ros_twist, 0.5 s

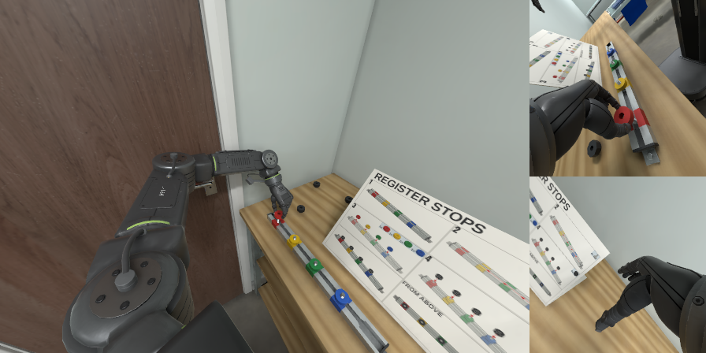R 436 -295 312, 0 0 -100, 100 0 0, 81, tips 13 -10 103, 18 89 104, 3 90 105, -11 90 102, -24 88 86. L 475 352 63, 0 0 -100, 9 100 0, 17, tips 13 -18 104, 13 -57 106, 6 -38 53, -9 -36 47, -18 -35 43. Base. Camera 115 63 548, 58 59 -57, 71 -70 0

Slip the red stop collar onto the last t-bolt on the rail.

right_twist: {linear: {x: 0.000, y: 0.000, z: 0.000}, angular: {x: 0.00, y: 0.00, z: 0.00}}
right_gripper: {position: 0.081}
right_thumb: {thumb_x: 0.000, thumb_y: 0.000, thumb_z: 0.000}
right_index: {index_x: 0.000, index_y: 0.000, index_z: 0.000}
right_middle: {middle_x: 0.000, middle_y: 0.000, middle_z: 0.000}
right_ring: {ring_x: 0.000, ring_y: 0.000, ring_z: 0.000}
right_little: {little_x: 0.000, little_y: 0.000, little_z: 0.000}
left_twist: {linear: {x: 0.000, y: 0.001, z: -0.013}, angular: {x: 0.00, y: 0.00, z: 0.00}}
left_gripper: {position: 0.001}
left_thumb: {thumb_x: 0.000, thumb_y: 0.000, thumb_z: 0.000}
left_index: {index_x: 0.000, index_y: 0.000, index_z: 0.000}
left_middle: {middle_x: 0.000, middle_y: 0.000, middle_z: 0.000}
left_ring: {ring_x: 0.000, ring_y: 0.000, ring_z: 0.000}
left_little: {little_x: 0.000, little_y: 0.000, little_z: 0.000}
cmd_vel: {linear: {x: 0.000, y: 0.000}, angular: {z: 0.000}}
